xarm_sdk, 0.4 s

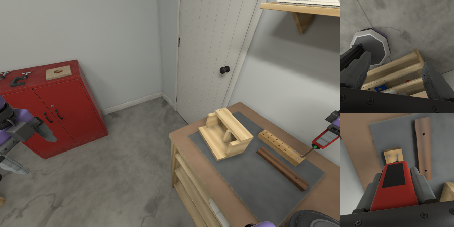R 281 -713 208, 0 0 -100, -25 97 0, 46. L 421 280 322, 0 0 -100, 93 -37 0, 88. Base. Head -15 43. Camera 130 -23 656, 70 -19 -68, -27 -96 0
right.set_servo_cartesian([280.7, -712.9, 207.8, -179.9, -0.2, -165.5])
right.set_gripper_position(417)
left.set_servo_cartesian([421.2, 280.2, 321.6, -180.0, 0.0, 68.4])
left.set_gripper_position(800)
base.move(0.0, 0.0, 0.0)
head.move(-15.5, 43.0)

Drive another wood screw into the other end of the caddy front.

right.set_servo_cartesian([281.6, -711.1, 196.8, -179.9, -0.1, -165.5])
right.set_gripper_position(329)
left.set_servo_cartesian([421.1, 281.0, 321.4, -180.0, 0.0, 68.4])
